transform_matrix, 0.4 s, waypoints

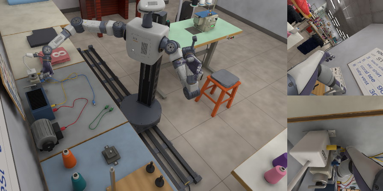R 621 -548 852, 92 36 -14, -19 13 -97, 0, tips 10 44 121, 15 64 126, 7 45 63, -10 43 56, -22 41 51. L 446 433 1268, 96 -23 13, -24 -97 1, 96, tips 15 12 123, 21 -106 124, 4 -106 125, -13 -107 122, -28 -104 102. Base. Camera 1267 570 1851, -65 -28 -71, -47 88 8
right matrix: 0.331 -0.194 0.924 0.621 -0.924 0.130 0.358 -0.548 -0.190 -0.972 -0.137 0.852; gripper: 0.000; thumb: 0.010 0.044 0.121; index: 0.015 0.064 0.126; middle: 0.007 0.045 0.063; ring: -0.010 0.043 0.056; little: -0.022 0.041 0.051
left matrix: -0.128 -0.237 0.963 0.446 0.038 -0.972 -0.234 0.433 0.991 0.007 0.134 1.268; gripper: 0.096; thumb: 0.015 0.012 0.123; index: 0.021 -0.106 0.124; middle: 0.004 -0.106 0.125; ring: -0.013 -0.107 0.122; little: -0.028 -0.104 0.102
base: 0.000 0.000 0.000

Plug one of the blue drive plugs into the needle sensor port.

right matrix: 0.331 -0.192 0.924 0.621 -0.924 0.133 0.358 -0.548 -0.191 -0.972 -0.134 0.852; thumb: 0.015 0.029 0.124; index: 0.015 0.064 0.125; middle: 0.007 0.044 0.070; ring: -0.010 0.041 0.065; little: -0.021 0.038 0.058
left matrix: -0.127 -0.237 0.963 0.448 0.038 -0.972 -0.234 0.433 0.991 0.007 0.132 1.268
